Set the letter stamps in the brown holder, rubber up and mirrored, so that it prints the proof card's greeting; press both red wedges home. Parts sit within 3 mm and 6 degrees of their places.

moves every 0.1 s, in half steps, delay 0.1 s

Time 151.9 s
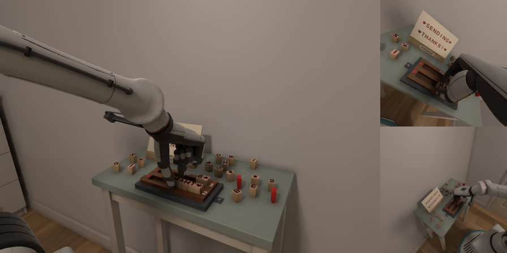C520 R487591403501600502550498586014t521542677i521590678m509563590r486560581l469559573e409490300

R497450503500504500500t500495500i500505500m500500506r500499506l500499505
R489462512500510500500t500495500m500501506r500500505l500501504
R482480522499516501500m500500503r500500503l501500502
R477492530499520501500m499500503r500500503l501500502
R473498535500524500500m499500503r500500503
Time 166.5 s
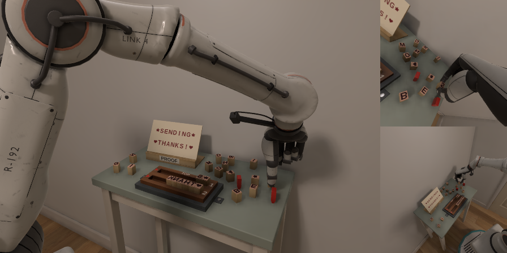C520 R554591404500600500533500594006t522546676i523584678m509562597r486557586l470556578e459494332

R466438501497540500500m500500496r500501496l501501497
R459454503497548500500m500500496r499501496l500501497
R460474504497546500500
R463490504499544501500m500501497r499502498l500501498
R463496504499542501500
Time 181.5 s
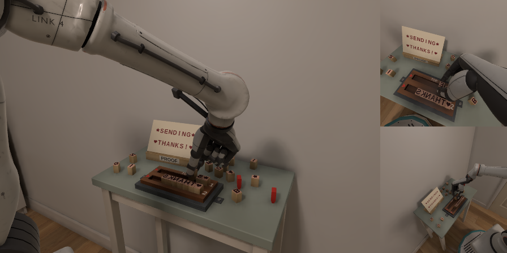C520 R500588409455589506546518587006t522548677i523586678m509564589r486560579l469560572e436487324

R503508500
R500508500504500498500
R497506494511500494500
R494504489518500490500
R494502486521500487500
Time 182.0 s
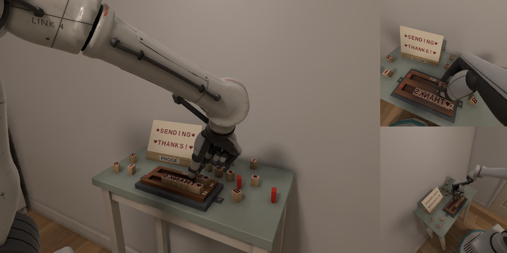C520 R501590409457590510547513587006t522548677i523586678m509564589r486560579l469560572e436487324

R497502489515500490500
R498502496
R500502497
hold
hold
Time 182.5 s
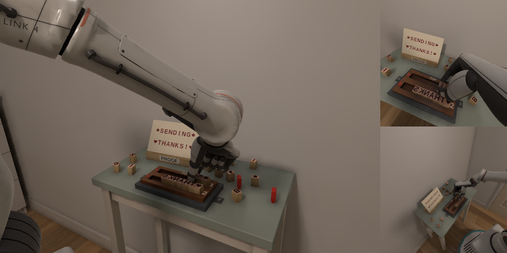C520 R500591408464591520547500588006t522548677i523586678m509564589r486560579l469560572e432487321

R500500500t502510497i501490497
Rt501504499i500496499
Rt500499500i500501500
hold
R500496500t500498500i500501500
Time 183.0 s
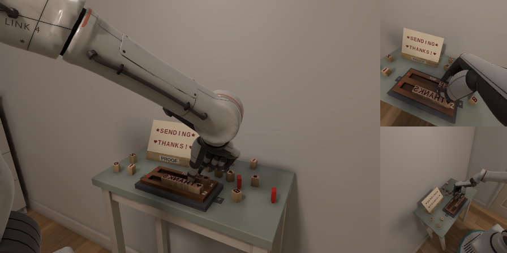C520 R501591408464591520547500588007t522547677i522587678m509564589r486560579l469560572e432487321

R501494501t500498500i500502500
R501486501t500496500i500504500
R500478500t500498500i500502500m500500503r500498503l500499502
R501468501t500493500i499506500m500496506r500499505l501496504
R509462508498498496500t500493500i499506500m500498510r500496507l502495506
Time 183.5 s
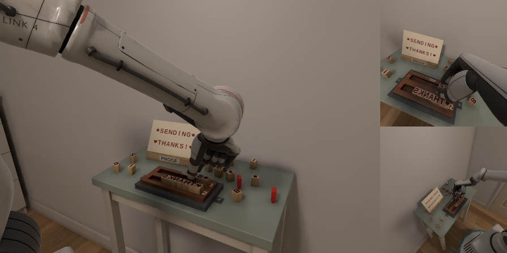C520 R501589408464591520547500588013t522543677i522591678m509564590r486560580l468559573e431487321

R525472526494492489500m500500505r500498509l501499505
R541488547491488480500m500500503l501500504
R556498566488484472500m499500503r500501505l500500503
R564496575485480466500r500500503l500500502
R564498575488480466500m500500503l500500503
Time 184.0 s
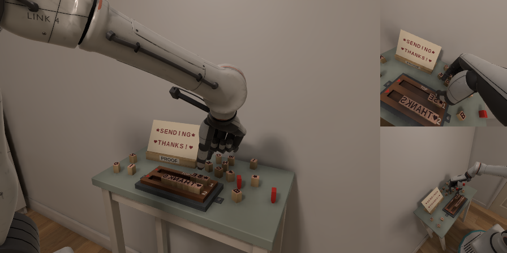C520 R510584418476596510539500592022t522536677i522597678m509561599r486557591l470556581e437487325

R560504568492482468500m500500503
R542518548494488475500m500500503r500500501l501500502
R523530528498494484500m500501503
R510526510503498491500
R503518500m500501502l500500501
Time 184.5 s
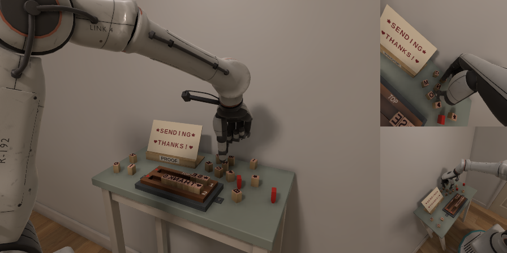C520 R524588433498600499526502596022t522536677i522598679m509561604r486557594l470556584e448491336

R498508496
R498502496501500499500
hold
hold
R499498499
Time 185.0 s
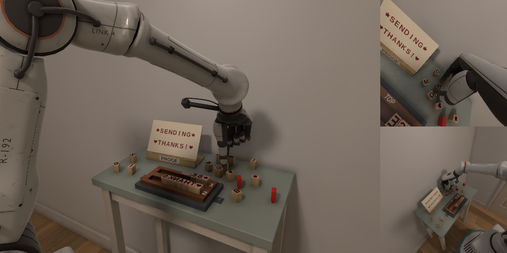C520 R525590433500600500526500597022t522536677i522597679m509561605r486557594l469556585e448491336

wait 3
Rt500502499i500497499
R500498500500498500500t500504499i500494499m500500497r500501497l501500498
R501500501t500505500m500501500r500501500l501500500
R503502500t500503500m500500501r500500501
R501504499t499502500l500500501
R499506499t500501500i500498500m499500500r500500499l500500499
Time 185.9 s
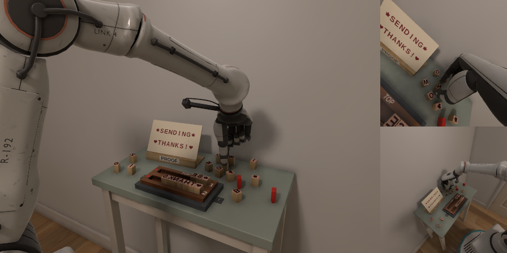C520 R525591433500600500525500597015t522541676i522592678m509562605r486557594l470556585e448492337

R499508499t500500501i499500500m499500500r499500500l500499500
R499508499t500501500i500499500l500500499
R499508499t500503499i500497499m500500497r500501497l500501498
R499508499t500502500i499500500m500500501r501500500l501500500
R500508497t500503500i500499500m500500498r500500498l501500499
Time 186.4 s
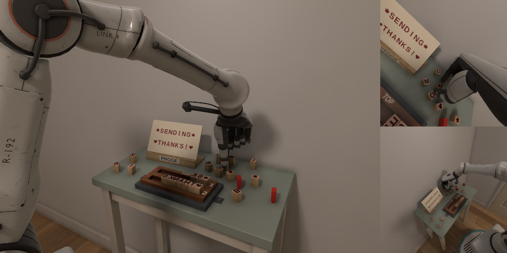C520 R525593434500600500525500597012t522543676i522591677m509561604r486557593l469556583e449492338

R500508497t500502500m500500497r500500497l501500497
R500506497t500503500i501497500m499501501r500500501l500500501
R499506499t499503501i501493501m499500503r500500503
R499506499i501493501
Rt499500500i499500500
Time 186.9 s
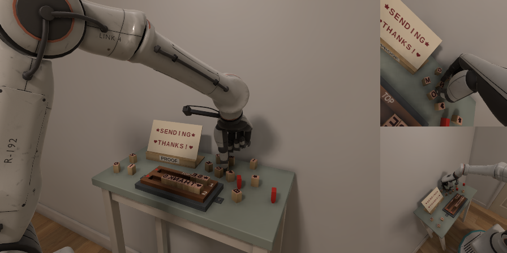C520 R525596434500600500525500597008t522546677i523588678m508562604r486557593l470556584e450492338

Rt501505498i500499498m500500499r500500498l500500499
Rm501500496r500500496l501501497
Rt501507499i500496499r500500496l501500496
R499492499t501508498i500492498m501500495r500500496l501501496
R499484499t501512497i501487497m500500495r500500496l500501497
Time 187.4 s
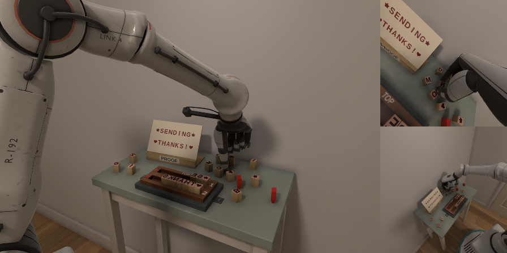C520 R525596434500600500525500597006t521547676i523587678m509562602r486557590l470556581e450492338

R497466497r500500496l501501497
R496446496m500500496r500501496l500501497
R484434488497504500500t502512497m500500496r500501496l500501497
R467436474493508502500m500500496r499501496l500501497
R445448462492514503500m500500496r499501497l500501497
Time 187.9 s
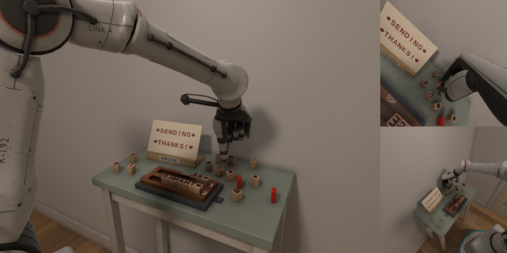C520 R523584432500600499527501596005t521548677i522586678m509562595r486558583l470558576e443489333

R425472448487518505500m500500496r499501497l500501497
R412490442485520505500
R413496440485522507500t501512497m500501497r500502499
R425504448486520506500
R442514459489514506500
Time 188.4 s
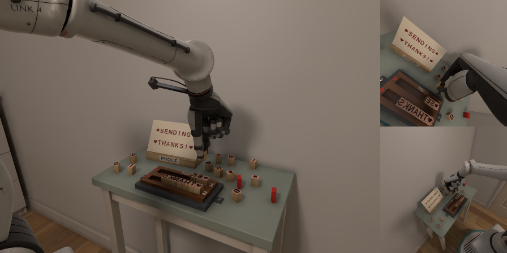C520 R504579418495599490543511590005t521548677i522586678m509563590r486559580l469559572e428487321

R462526473492508506500m500501500r500502499
R483538486
R493538496
R499526499
R499512499
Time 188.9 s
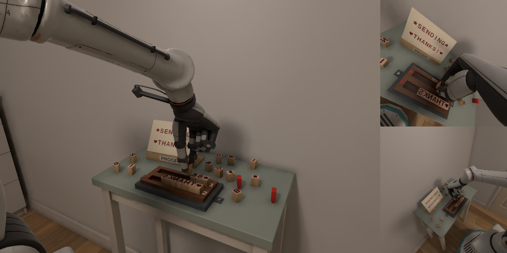C520 R495586412491598484549518585006t521548677i522586678m509564589r486561579l469559572e424486316

hold
hold
R501498499
hold
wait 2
R500502497
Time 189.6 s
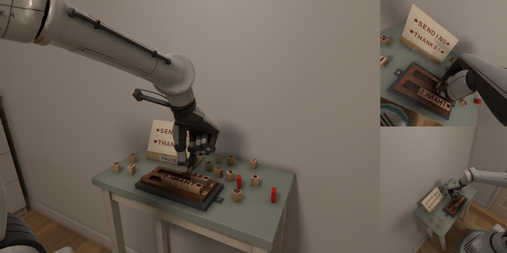C520 R495588412491598484549518585006t521548677i522586678m509564589r486561579l469559572e425486317

R503504494500498500500
R505506491503496500500
R507506496
R504508501
R500508500504500498500
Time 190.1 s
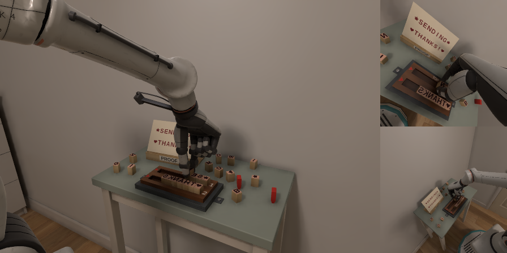C520 R496590411492599485547517587006t521548677i522586678m509564589r486561579l469559572e425486317

R497506494511500494500
R495504487518500490500
R495502485522500488500
R497500489517500491500
R498500493507500496500
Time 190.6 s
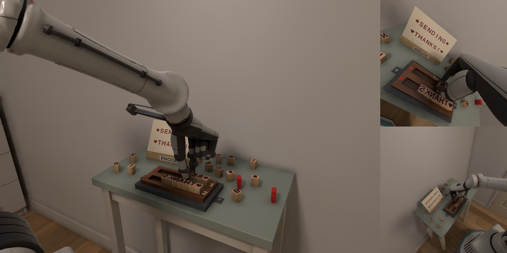C520 R496591410499600499548502588006t521548677i522586678m509564589r486561579l469559572e420487312

hold
hold
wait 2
Rt500508498i501492498
R501502499t500502500i500498500
Rt500499500i500501500
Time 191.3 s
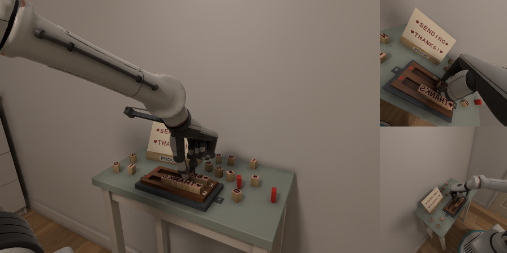C520 R496591410500600500547500588006t521548677i522587678m509564589r486561579l469559572e418487310

R500498500t500499500i500501500
R501496501t500498500i500501500
R501494501t500497500i499502500
R503486500t500492499i499506499m500500503r500499502l500499502
R501476499t501498499i500501499m500501505
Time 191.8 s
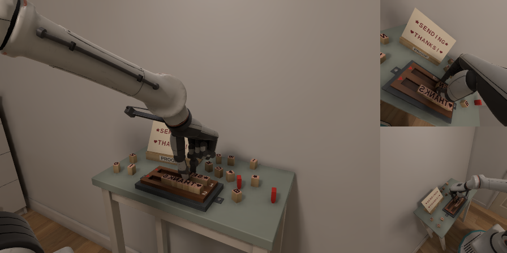C520 R496591410500600500547500588011t521545677i522589679m509564589r486561579l469559572e418487310

R503466503500504500500t500495500i500504500m500498509r500497508l501497507
R507462510501508501500t500495500i500505500m500495508r500498505l501498505
R521476528503518506500m499498508r500496506
R537490546504530507500m499500507r500497505l501500502
R546500560506538508500l501500502
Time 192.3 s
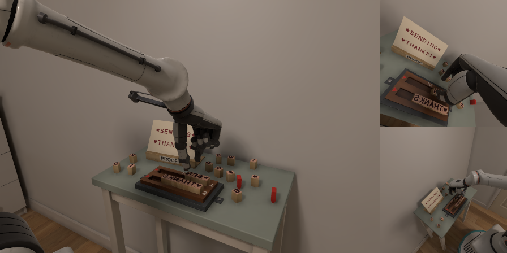C520 R499583415497600502557500582021t521537676i522597678m509561601r486556588l469556579e419487311

R550498567507542507500r500500503l500500502
R551498568510544507500r500501502l500500502
R551500571511546505500l500500502
R551502571511548503500r500501502l501500502
R551502571511548503500l501500502
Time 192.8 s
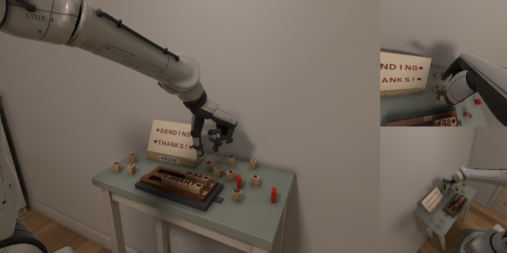C520 R514584436492599512588501548022t521536676i522598678m509561605r486556593l469556582e434488329

R544510561511540503500
R531524540508528500500l500499502
R516530521506516497500
R506524505
R500514500
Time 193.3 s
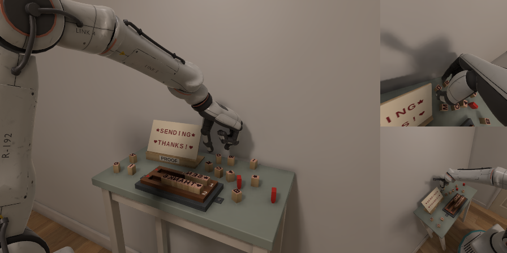C520 R522589447494598520596501526022t521536676i522598678m509561605r486557594l470555585e441491340

hold
R498500496500500500500
hold
R500498497
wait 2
Rt501501500i500498500
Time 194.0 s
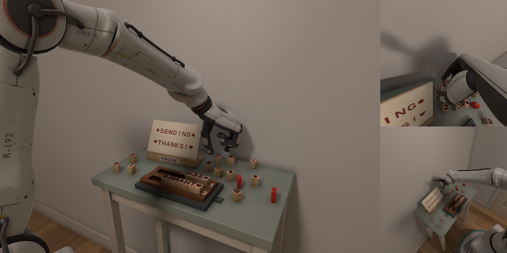C520 R522590447494598520597500526022t521536676i522598678m509561605r486557594l470555585e441491340

R499502499t501502500i500497500l500501499
R499506499500502500500t500503499i500496499m500501497r499501497l501501497
R500510497t500503500i500496500m500501501r499500500l501500500
R500510497t500501500i500497500m500500501r499500500l501500500
R500508497t500498501i499500500m500500502r500500502l500500502
R499508499t500504501i500496500m500500501l500500501
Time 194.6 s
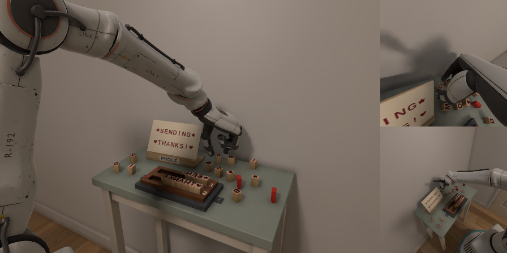C520 R522593447495598520597500525017t522539676i522594678m509562604r486557593l470556584e442491341

R499508499t500510500i501490500
R500510497t500512500i501488500
R500508497t500502499i500498499
R500508497t500503499i500498499m500500497r500500497l501500497
R499506499m500500495r500500496l501500496
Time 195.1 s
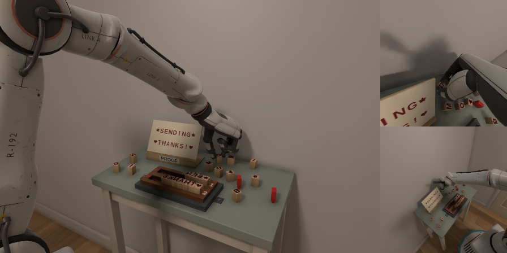C520 R522596447495598520597500525006t522547676i523585678m509562605r486557594l470556585e442491342

Ri500497500r500500496
Rm500500496r500501496l500501497
Rm500500496l500501497
R500498497t500504499i500496499r500501497
R500490497t501508498i501493498m500500497r500501497l500501498
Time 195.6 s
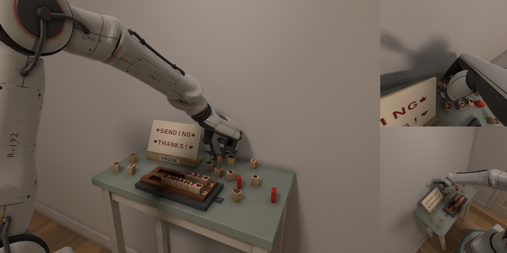C520 R522596447495598520597500525004t521548676i522584678m509562598r486558588l470557579e442492342

R500478497t501511497i502491497m500500496r500501496l501501497
R504460496501496499500m500500496r500501496l501501497
R508450491500492500500i501490497m500500496r500501496l500501497
R518458484500486500500m500500496r499501497l500501497
R528472477500480500500m500501497r499501497
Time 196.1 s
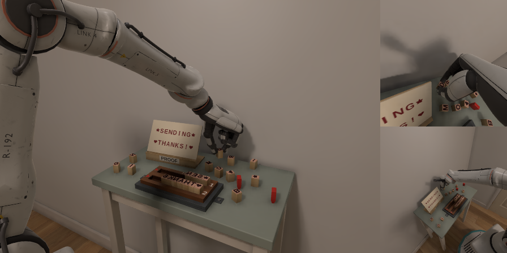C520 R523589446494598520596500528003t521549676i523583678m509563593r486559583l470558575e441491340

R535486469500474500500m500501497r499502498
R539494468500470500500
R539498468500470500500
R539498468500470500500
R539498468501470499500
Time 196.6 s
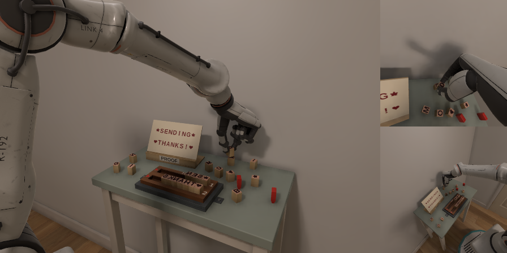C520 R533586438489598517584501554004t521549676i522583678m509564589r485561580l469559573e446491337

R540500466500468500500
R541500465500466500500
R547500462500464500500
R550502459500460500500
R550508459501458501500
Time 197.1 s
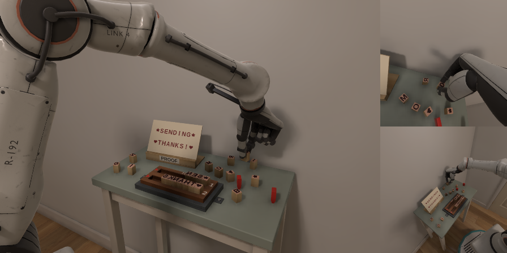C520 R543586430485598513565500576004t521549676i522583678m509564589r485561580l469559573e454493337

R546520463501462501500
R530534474500474500500
R514538485500486500500
R504528493
R500516497
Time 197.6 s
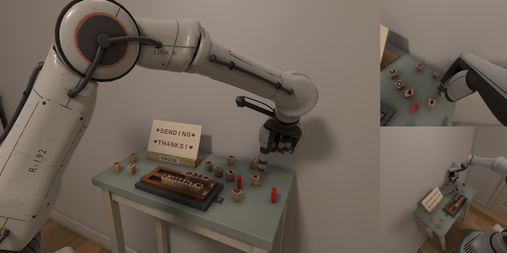C520 R553592423481598509541500591004t521549676i522583678m509564589r485561580l469559573e468500339

R499506499
hold
hold
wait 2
R499500499
R497504497501506499500
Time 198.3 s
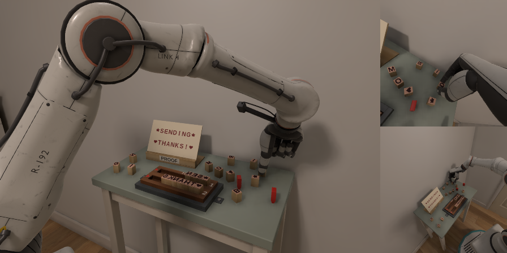C520 R553594422481598509541500591004t521549676i522583678m509564589r485561580l469559573e469501339

R497506497501512499500
R499504499
R499504499
R499502499
R499498499
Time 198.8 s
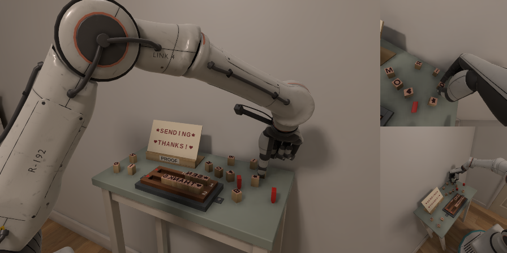C520 R553596422482598510546499589004t521549676i522583678m509564589r485561580l469559573e468500339

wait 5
Rt502508498i501492498l500500499
Rt501503499i501497499l500501500
Rt500499500i500501500l500500501
Rt500499500l500500501
Rt500498500i500502500
Rt500498500i499502500l501500500
Rt500495500i499505500m500500502r500499501l501499501
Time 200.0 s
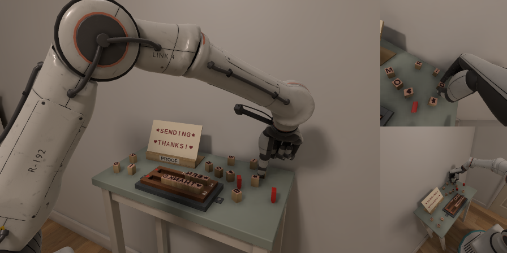C520 R553596422482598510546499589007t521547676i523585678m509564589r485561580l468559573e468500339

Rt500496500i499505500m500499507r500498506l501499502
Rm500499505r500498505l501497505
Rm499499510r501496506l502496506
Rm499500506r501497505l501498507
R499488499m500501506r500498505
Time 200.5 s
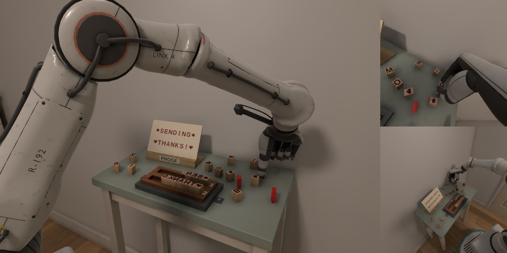C520 R553596422482598510546499589013t521542676i522591678m509562599r486557587l470555579e468500339

R499478499500502500500t501497500i500502500m500500503l500501504
R499472499500508500500t501494500i500505500m500500503r500500502
R499472499500516500500m500500503r500501502
R499480499500532500500t500497500m500500503r500501502
R497492497500544500500r500501502
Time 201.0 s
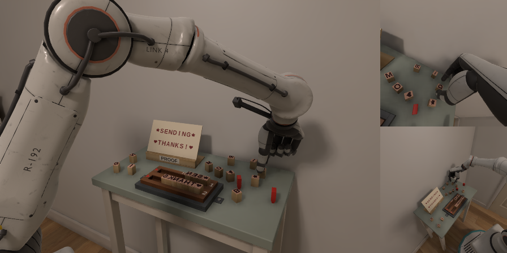C520 R553591422483598511551499586021t522537676i522595678m509562604r486556592l469556584e465498338

R496498496500548500500
R497498497501548499500
R497498497500544497500
R497498497499540499500
R497498497499538499500
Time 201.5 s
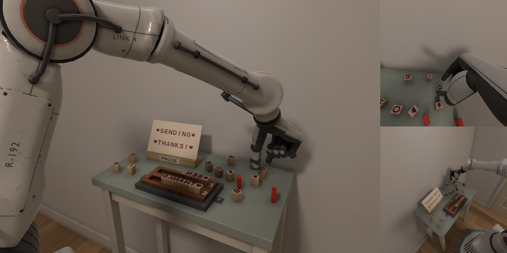C520 R553590422488598518583500556022t522536676i522596678m509562606r486557594l469556584e454493336

R496498499499536499500
R496498502500534500500
R497498500500536500500
R496500499499538499500
R496500499497540500500
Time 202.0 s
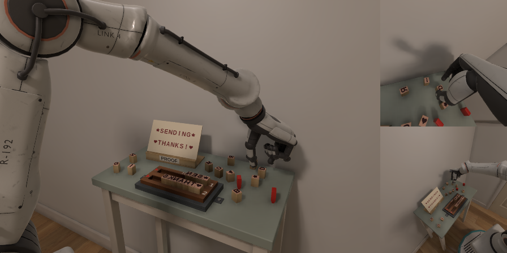C520 R553590422495598521597500523022t522536676i522596678m509562606r486557594l469556584e449492336

R497498497499546501500
R497498497499552499500
R497500497499558499500
R499500499497556500500
R499500499497550500500
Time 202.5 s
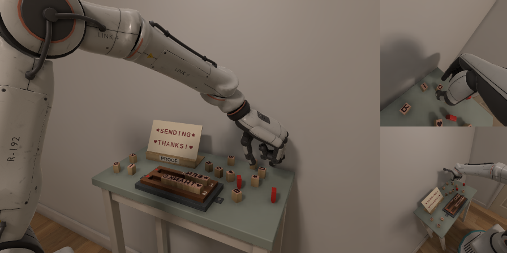C520 R553590421506598521596500472022t522536676i522596678m509562606r486557594l469556584e449493343

R499500499499536501500
R499500499499520501500
hold
hold
hold
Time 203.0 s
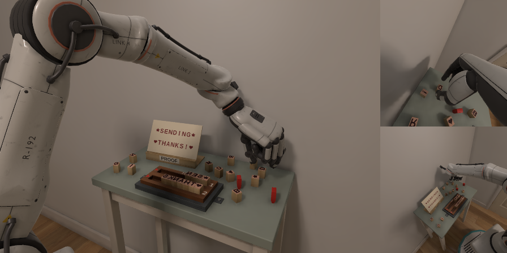C520 R553590421510598518587500451022t522536676i522596678m509562606r486557594l469556584e451495347

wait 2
R500500497i500499500
R497504497500502500500t500503500i500496499m500500497r500501498l501500498
R496508496i500498500m499500500r499500500l501500500
R497508497t500502500i500498500m500500499r500500499
R499506499t499499500i499501500m500500501r500500501
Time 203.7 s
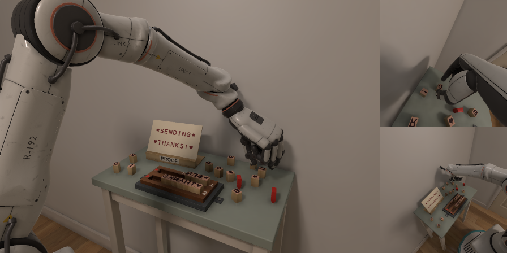C520 R553592421510598518587500450018t522539676i522594678m509562605r486557593l470556584e452496348

R499506499t500501500i500498500
R499508499t500499500i499500500m500500501
R500508497t500501500i500498500
R500508497t500500501i500499500
R500508497t500506500i500494500
